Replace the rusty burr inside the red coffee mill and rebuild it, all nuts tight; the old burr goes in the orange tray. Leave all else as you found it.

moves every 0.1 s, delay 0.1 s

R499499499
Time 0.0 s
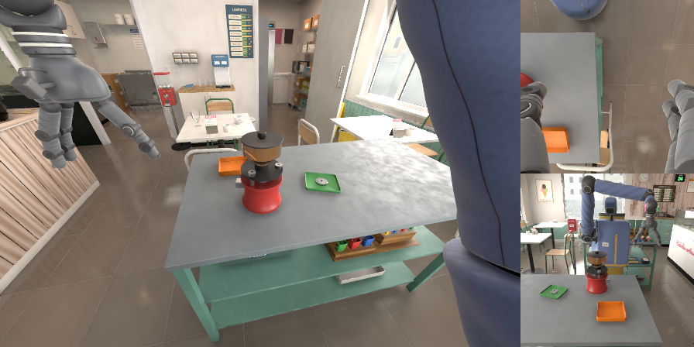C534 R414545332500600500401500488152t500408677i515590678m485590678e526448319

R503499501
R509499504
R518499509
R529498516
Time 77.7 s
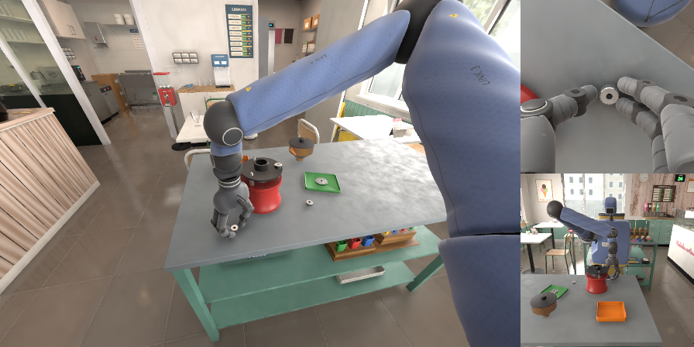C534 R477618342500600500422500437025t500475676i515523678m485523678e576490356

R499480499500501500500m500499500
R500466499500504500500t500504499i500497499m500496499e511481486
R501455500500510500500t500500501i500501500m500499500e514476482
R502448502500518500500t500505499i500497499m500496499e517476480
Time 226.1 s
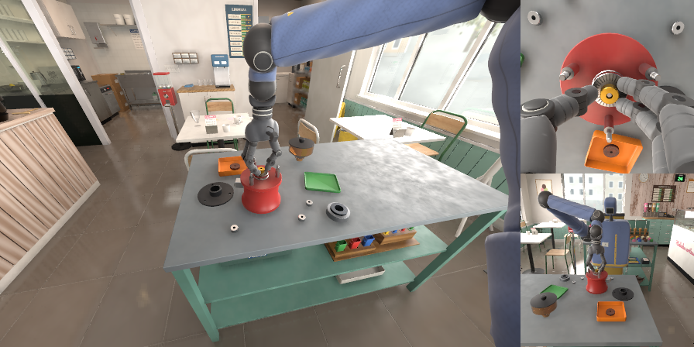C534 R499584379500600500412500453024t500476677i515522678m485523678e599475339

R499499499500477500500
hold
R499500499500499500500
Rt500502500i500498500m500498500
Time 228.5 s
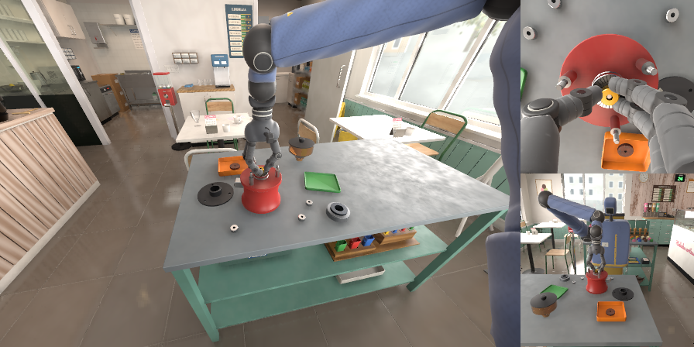C534 R499584378500600500403500477009t500483676i515511676m485519678e599473337

R499498500500521500500
R499499499500500500500
Ri500491496m500477490
hold
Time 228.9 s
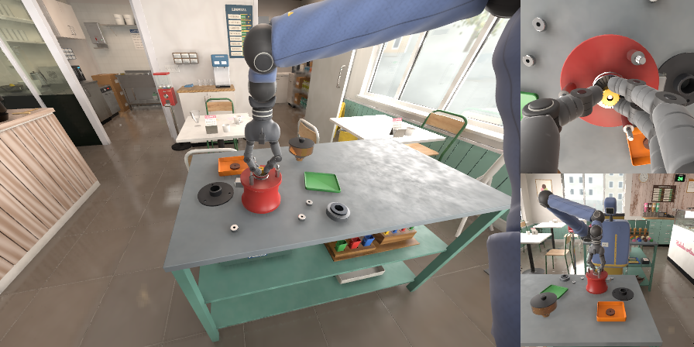C534 R499584378500600500400500505008t500484676i515510676m485519678e599473338

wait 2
Rt500521490i500492497m500478491
Rt500510496i500496499m500489497
Rt500499500i500501500m500500501
Rt500498500i500501500m500502500
Rt500497500i500503500m500503500
Rt500497500i500504500m500504500
Rt500497500i500504500
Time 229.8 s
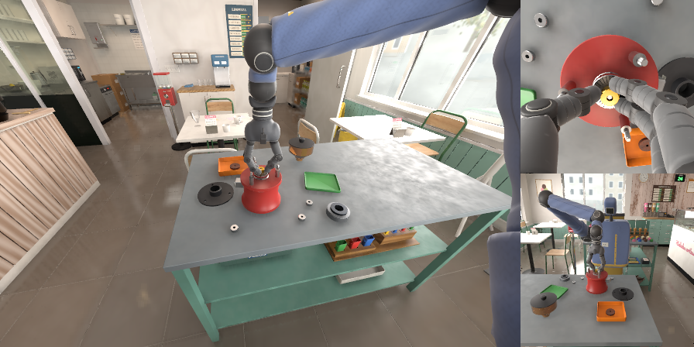C534 R499584378500600500400500503013t500481676i515511677m485521678e599473338

Rt500498500i500504500m500503500
Rm500503500
Rm500503500
Rm500503500
R499495499i500499500
R499488499m500502500
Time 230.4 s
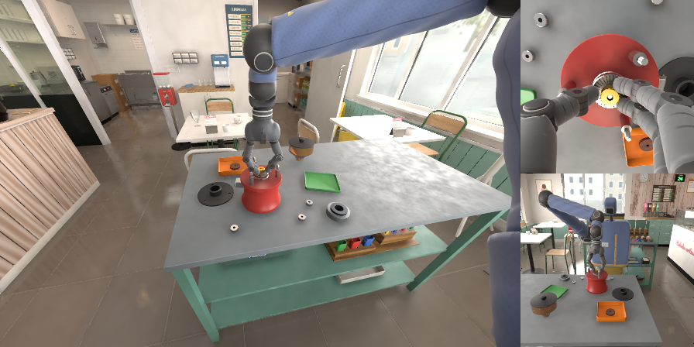C534 R499584378500600500400500504020t500478676i515517677m485524678e599473338

R499480499t500490500i500512501m500508500e499491492
R500473499t500482500i500522501m500516500e498487489
R506473497500496499500t500474500i500530501m500523500
R516480495500491499500t500472500i500531500m500527500e511488484
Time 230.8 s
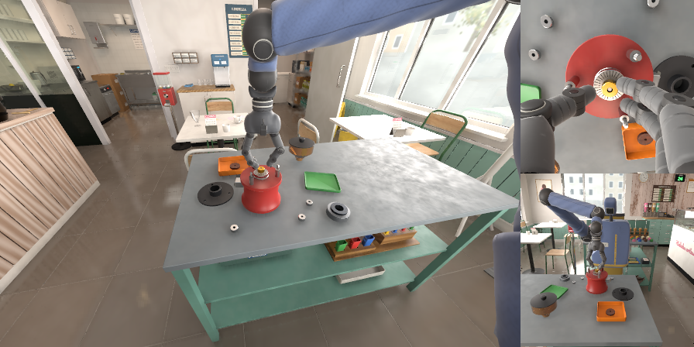C534 R500576378500600500400500503036t500470676i515525678m485532678e599469334

R529488492500484500500t500479500i500523500m500519500e523489478
R541495488500477500500e535494475
R549498485499473500500t500495500e541501475
R550499485499473500500e543504475
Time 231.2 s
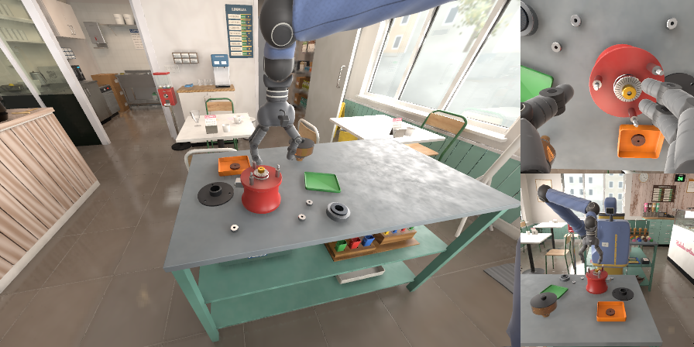C534 R510571376500600500401500484088t500444676i515554678m485556678e609464324

R550502485500473499500e542507475
R549506486500472499500e541510476
R547514487500472499500e539514479
R544524487500473499500e536518484
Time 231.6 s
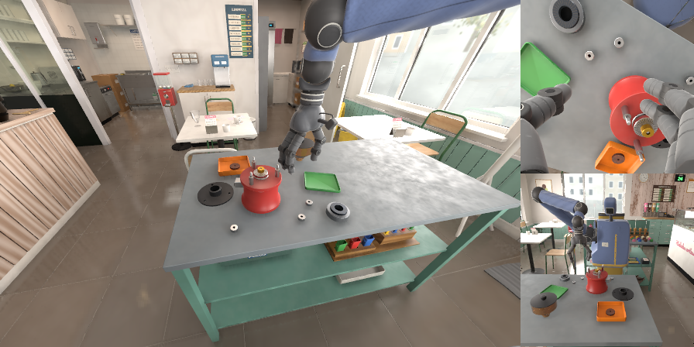C534 R534572369499600500420500441093t500442676i515557678m485557678e628467312

R539532488500473499500
R535536489500472499500
R532538490500472499500e527525494
R532538490500472499500e526526493
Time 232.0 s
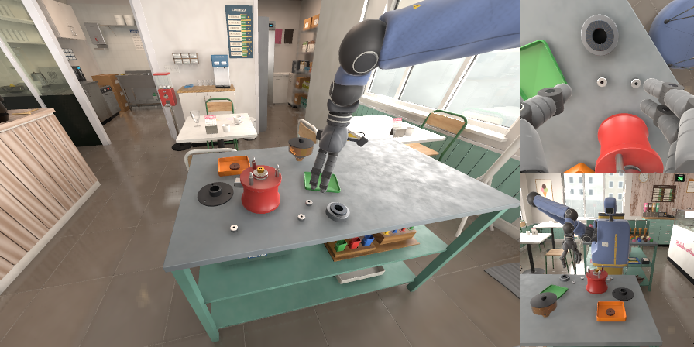C534 R553586364499600500452500412093t500442676i515557678m485557678e643477306

R529534490500473499500e525525493
R524529492500474499500e523527496
R517521494500479499500e519526499
R511514496500486499500e514518499
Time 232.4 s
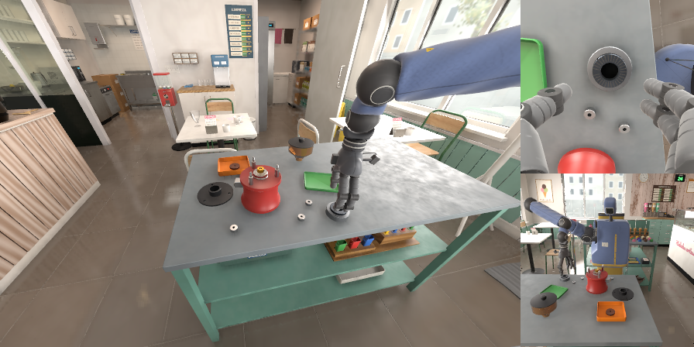C534 R566602360500600500492500400093t500442676i515557678m485557678e654488303

R505507497500492500500e507509499
hold
hold
hold
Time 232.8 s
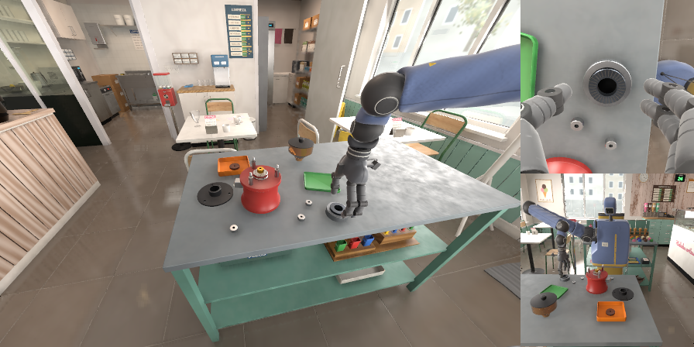C534 R569607359500600499507499400093t500442676i515557678m485557678e657492303

hold
hold
R499505499501500500500
R499512500
R499518499
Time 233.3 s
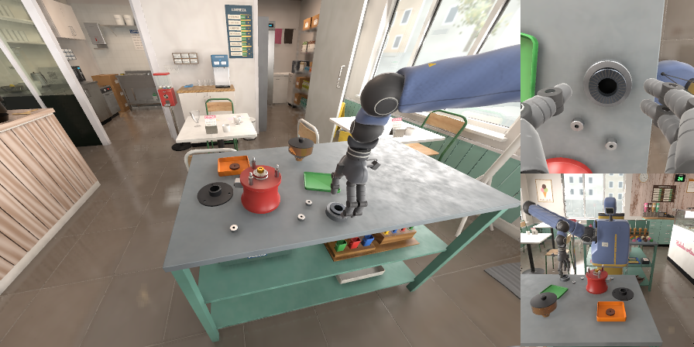C534 R569608360500600500507500400093t500442676i515557678m485557678e657493303

R499520499e504518509
R499516499e506521508
R500509499e506519505
R499503499e505511502
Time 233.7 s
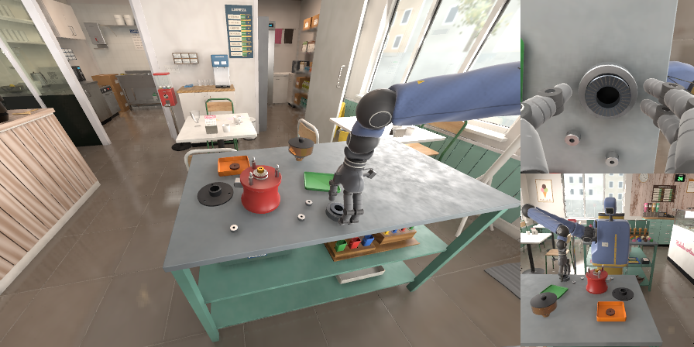C534 R569616360500600500507500400093t500442676i515557678m485557678e658499307

Re503505500
R499498499
Rt500505500i500496500m500496500
Rt500512500i500488500m500488500
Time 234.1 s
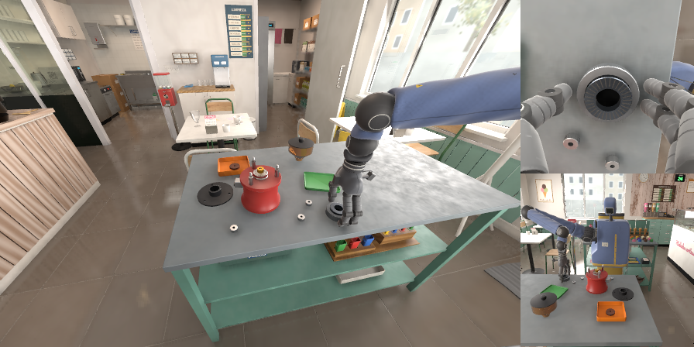C534 R569618360500600500507500400093t500442676i515557678m485557678e659501308

Rt500512500i500488500
Rt500512500i500488500m500488500
Rt500501500i500499500m500499500
Rt500508499i500495499m500495499
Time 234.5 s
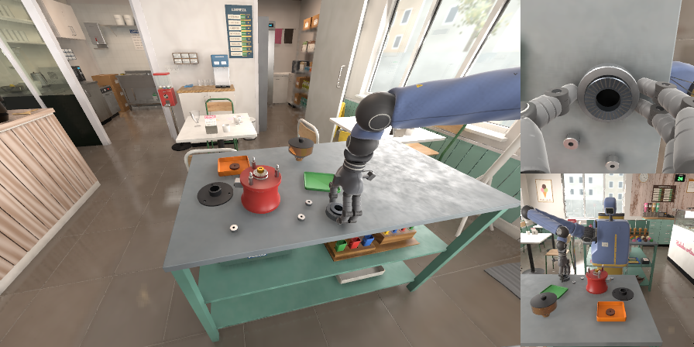C534 R569617360500600500507500400073t500452677i515547678m485547678e659501308

Rt500516497i500489498m500489498
Rt500520496i500485498m500486498
hold
Rt500522496i500483498m500483498
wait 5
R499498500
hold
hold
hold
